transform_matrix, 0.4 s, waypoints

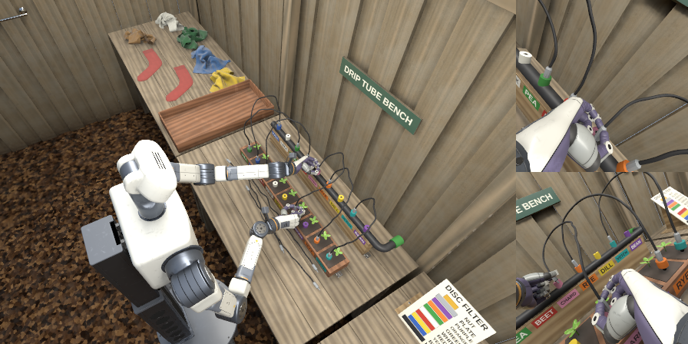R 599 19 920, 74 60 -30, 65 -75 13, 0, tips 21 36 106, 19 57 108, 7 45 63, -10 44 55, -22 42 51. L 771 94 993, 67 -65 -35, -66 -74 12, 0, tips 21 -35 105, 19 -56 107, 7 -45 62, -10 -43 56, -22 -42 50. Base. Camera 83 -585 2204, 28 53 -80, 88 -48 -1
right matrix: 0.152 0.654 0.741 0.599 0.292 -0.746 0.599 0.019 0.944 0.125 -0.304 0.920; gripper: 0.000; thumb: 0.021 0.036 0.106; index: 0.019 0.057 0.108; middle: 0.007 0.045 0.063; ring: -0.010 0.044 0.055; little: -0.022 0.042 0.051
left matrix: 0.341 -0.661 0.669 0.771 -0.152 -0.740 -0.655 0.094 0.928 0.122 -0.352 0.993; gripper: 0.000; thumb: 0.021 -0.035 0.105; index: 0.019 -0.056 0.107; middle: 0.007 -0.045 0.062; ring: -0.010 -0.043 0.056; little: -0.022 -0.042 0.050
base: 0.000 0.000 0.000

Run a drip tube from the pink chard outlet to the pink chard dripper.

right matrix: 0.163 0.656 0.737 0.599 0.292 -0.746 0.599 0.020 0.942 0.118 -0.313 0.910; thumb: 0.021 0.060 0.089; index: 0.025 0.032 0.087; ring: -0.010 0.043 0.055; little: -0.022 0.042 0.050
left matrix: 0.346 -0.660 0.667 0.773 -0.152 -0.741 -0.654 0.095 0.926 0.124 -0.357 1.008; thumb: 0.021 -0.060 0.088; index: 0.024 -0.034 0.089; ring: -0.010 -0.043 0.055; little: -0.022 -0.043 0.049
